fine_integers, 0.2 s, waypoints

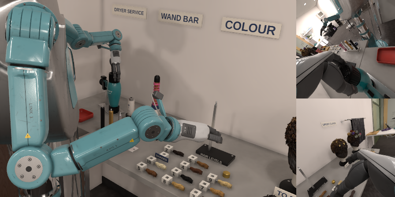R 478 -265 1037, 48 69 -55, 83 -55 4, 96, tips 15 -12 123, 21 106 124, 4 106 125. L 373 545 967, 0 -1 -100, -1 100 -1, 70, tips 15 -4 125, 21 -89 126, 4 -89 126. Base. Camera 98 -969 1447, 28 89 -36, 96 -28 5
47807,-26497,103685,-21447,-11737,-11863,9600,1502,-1199,12308,2122,10562,12426,404,10632,12533,37331,54531,96657,139,-31415,91,6977,1468,-418,12456,2062,-8885,12572,407,-8904,12574,0,0,0

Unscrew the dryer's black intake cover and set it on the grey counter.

47803,-26514,103685,-21434,-11737,-11863,9600,1500,-1198,12309,2123,10560,12426,403,10630,12534,37328,54532,96857,-4369,-31102,90,7001,1473,-429,12459,2058,-8865,12572,410,-8834,12570,-9,-3,-1
